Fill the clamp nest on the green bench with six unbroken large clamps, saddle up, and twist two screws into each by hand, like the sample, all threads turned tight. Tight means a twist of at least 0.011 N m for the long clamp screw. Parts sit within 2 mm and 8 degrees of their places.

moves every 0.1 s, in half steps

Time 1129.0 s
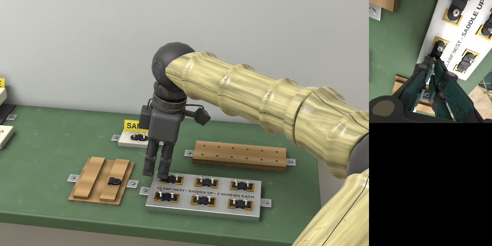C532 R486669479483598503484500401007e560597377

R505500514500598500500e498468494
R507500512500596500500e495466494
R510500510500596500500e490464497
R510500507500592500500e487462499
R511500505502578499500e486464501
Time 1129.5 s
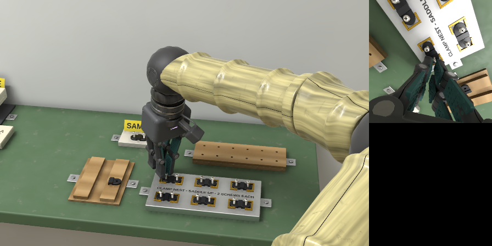C532 R488669482491598515413500450007e559587376

R507500502500550500505e490476500
R499500498500490500500e501506502
R489500495500434500500e513532501
R487500492500408500500e516542501
R489498491500404500500e511538502
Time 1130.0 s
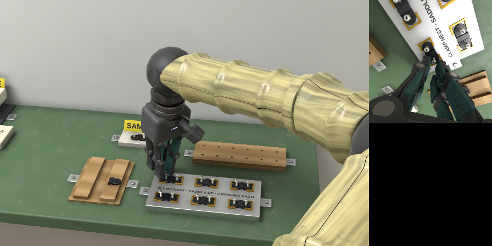C532 R487669481489598513425500434012e560590376

R491498487500402500500e506536505
R493500488500400500500e503536508
R495500486500400500500e500534510
R497500485500400500500e497530510
R500500483500398500500e492526513
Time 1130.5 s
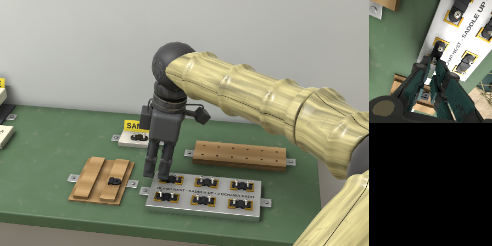C532 R486669478483599499506500400012e560599377

R504500485500398500500e487520517
R508500487500398500500e488514514
R507500490500406500500e486512515
R507500492500422500500e490510510
R504500495500448500500e491506509
